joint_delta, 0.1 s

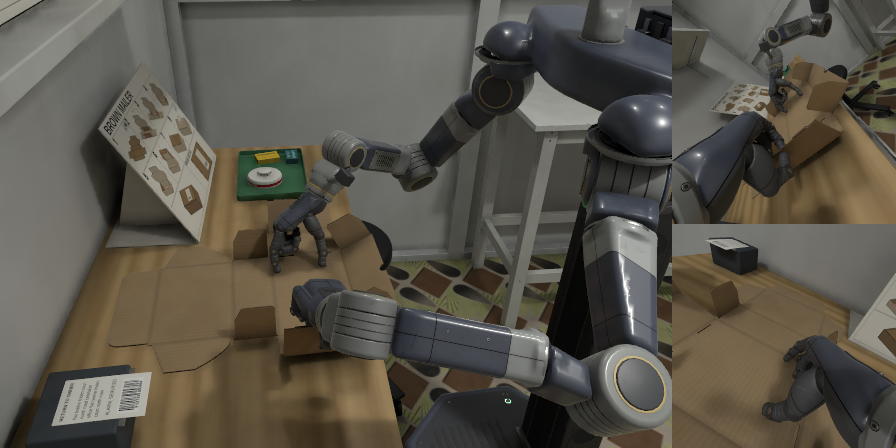R joints 39 39 -65 102 33 -73 40, 515 -64 16, -3 35 -93, 100 9 1, 50, tips 19 2 124, 16 89 125, 6 44 73, -10 40 65, -22 39 58. L joints 59 64 -69 78 110 -80 -80, 511 205 82, 21 -30 -93, 1 95 -30, 0, tips 18 -38 106, 19 -52 108, 7 -45 63, -10 -42 56, -22 -42 51. Torso joints 553. Base. Camera 595 849 678, -14 -84 -53, -99 16 0

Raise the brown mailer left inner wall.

R503483486488483513497498t496502501i498500500m500500499r500500500l501500499 L466558487546453516590501t502485491i504515489m500500500r500499499l501501500 T499 B500500500
